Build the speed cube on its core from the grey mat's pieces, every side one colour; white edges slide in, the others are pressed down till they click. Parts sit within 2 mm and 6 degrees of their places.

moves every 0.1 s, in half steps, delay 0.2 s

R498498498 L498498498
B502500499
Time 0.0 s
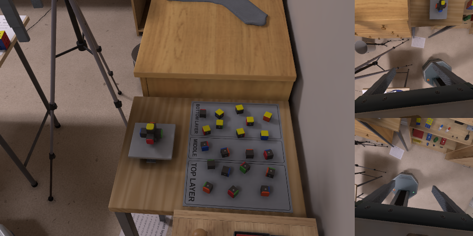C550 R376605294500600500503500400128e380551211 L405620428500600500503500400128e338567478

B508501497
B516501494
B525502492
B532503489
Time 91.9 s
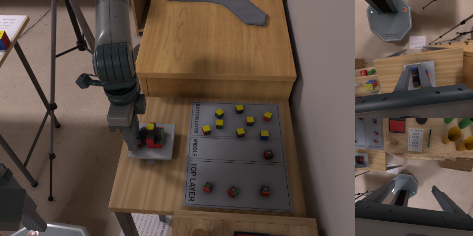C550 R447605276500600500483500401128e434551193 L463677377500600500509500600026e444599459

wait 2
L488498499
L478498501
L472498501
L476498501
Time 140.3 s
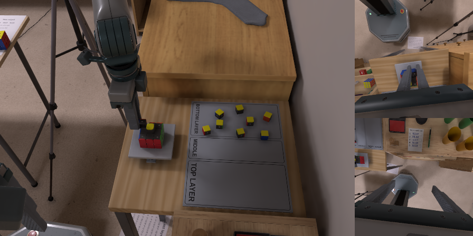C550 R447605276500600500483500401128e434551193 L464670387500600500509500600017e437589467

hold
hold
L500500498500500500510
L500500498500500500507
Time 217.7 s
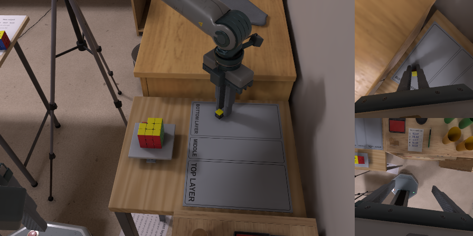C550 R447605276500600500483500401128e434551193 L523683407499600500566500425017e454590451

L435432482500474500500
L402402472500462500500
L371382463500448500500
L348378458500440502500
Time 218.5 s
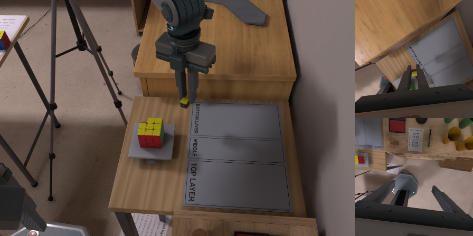C550 R446605276500600500483500401128e434551193 L495660399501600500590499456017e443581464

L385492470500454502500e482500514
L419500478500468502500
L452516486498480502500
L475534493
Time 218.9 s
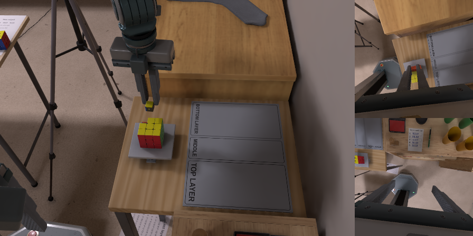C550 R447605276500600500483500401128e434551193 L474656393501600500599499485017e437579469

L489546495
L496546498
L496532498
hold
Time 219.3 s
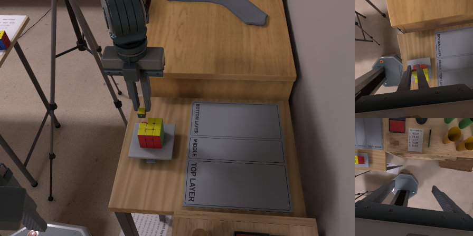C550 R447605276500600500483500401128e434551193 L470661392500600500600500491017e436581469

L498506498
L498500498
hold
hold
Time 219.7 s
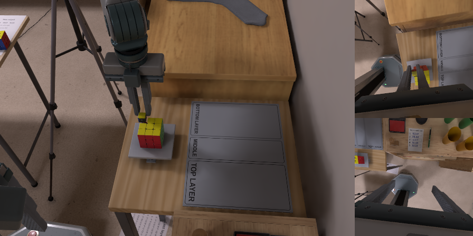C550 R447605276500600500483500401128e434551193 L469665392500600499600500491017e436582469

L500504498
L502508496
L503512496
L505510493
hold
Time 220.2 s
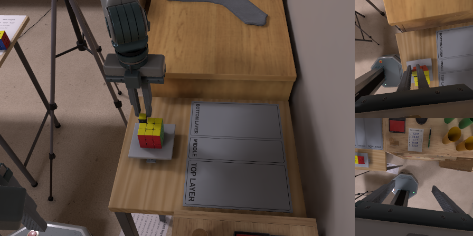C550 R447605276500600500483500401128e434551193 L470666392500600499600500491017e437583469

L501502494
hold
L498500496502500500510
L498500498500500500507
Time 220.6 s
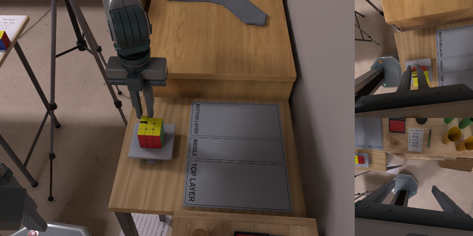C550 R447605276500600500483500401128e434551193 L471667391500600499600500491017e438584468

hold
L498498498500500500500
L498498498
hold
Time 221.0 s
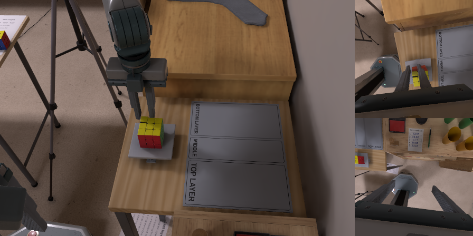C550 R447605276500600500483500401128e434551193 L471667391500600500600500491024e438584468

hold
L499496506
L498496514
L498496514
hold
L495498505
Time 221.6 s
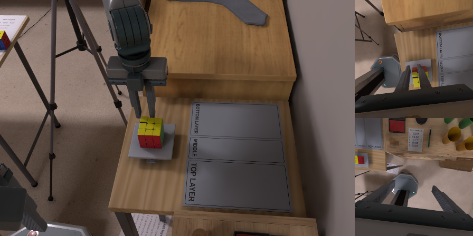C550 R447605276500600500483500401128e434551193 L471667392500600500600500492024e437583469

L494498501
L494498501500500500476
L496498498
hold
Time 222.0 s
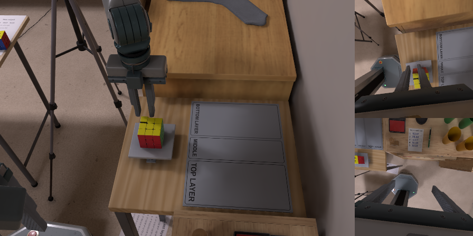C550 R447605276500600500483500401128e434551193 L470667393500600500600500491019e436583469

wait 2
L497498494
L497498492
L497498488
L497498488
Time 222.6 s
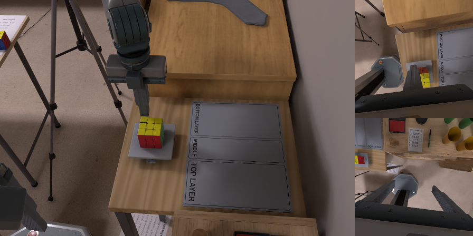C550 R447605276500600500483500401128e434551193 L470667393500600500600500492000e436583469

L497498488
hold
hold
L498496498
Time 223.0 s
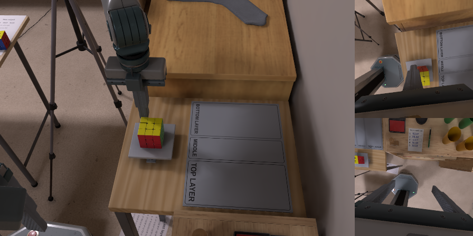C550 R447605276500600500483500401128e434551193 L470667391500600500600500491000e437584468

L498490500
L498482502
L498478502
L496478498
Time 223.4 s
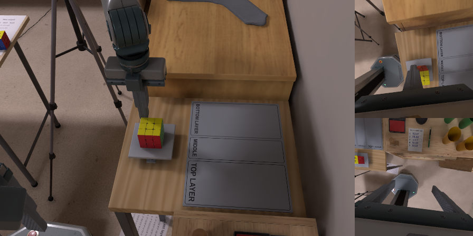C550 R447605276500600500483500401128e434551193 L470666391500600500600500491000e437583468

L495486489
L494492481
L493498479
L496502480
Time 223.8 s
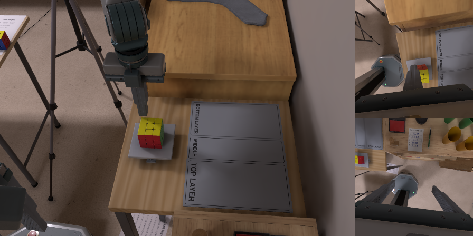C550 R447605276500600500483500401128e434551193 L470664391500600500600500492000e437583468

L497508488
L497510494
L496512498
L496512498
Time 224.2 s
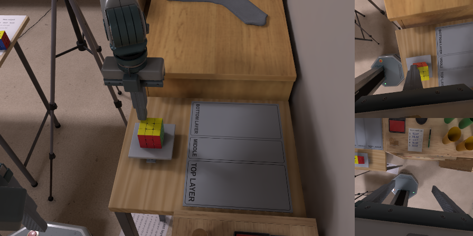C550 R447605276500600500483500401128e434551193 L469665388500600500600500491000e440584467

hold
hold
hold
L498492498
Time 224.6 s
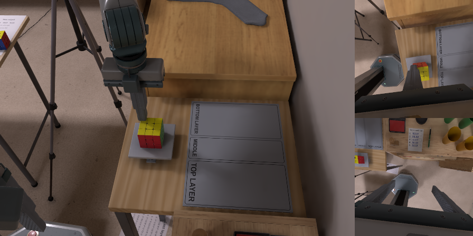C550 R446605276500600500484500401128e434551193 L469665388500600500600500492000e440584466

L498468498e506480499
L503432496
L511398493500500500540
L519380488500500500540
L525378487500500500540
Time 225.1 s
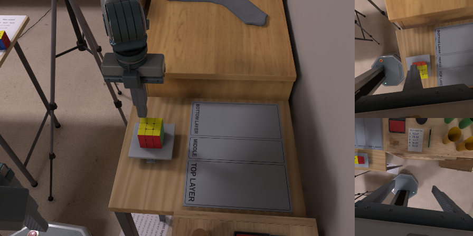C550 R447605276500600500483500401128e434551193 L470659388500600500600500491000e440582467

L523396487500500500520
L519422490
L509454493
hold
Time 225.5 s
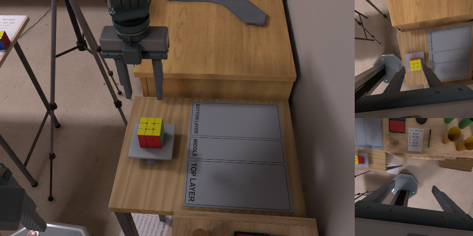C550 R447605276500600500483500401128e434551193 L474642386500600499600500492060e442575466

hold
L498496500
hold
hold
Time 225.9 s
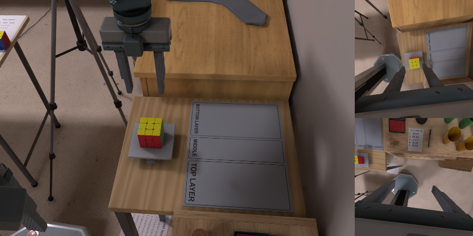C550 R447605276500600500483500401128e434551193 L475638385500600499600500492060e444573465

hold
hold
hold
hold
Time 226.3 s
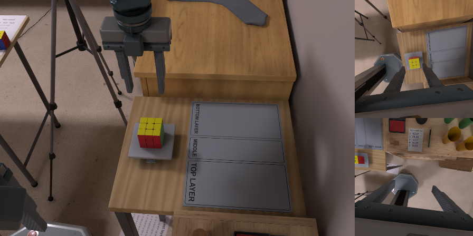C550 R447605276500600500483500401128e434551193 L475638385500600499600500492060e444573465

hold
hold
hold
hold
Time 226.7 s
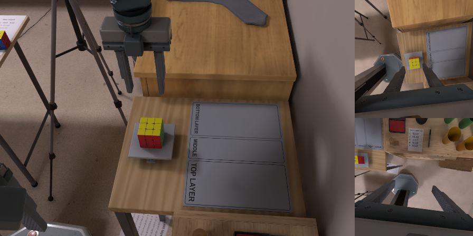C550 R447605276500600500483500401128e434551193 L475638386500600499600500492060e444573465

done
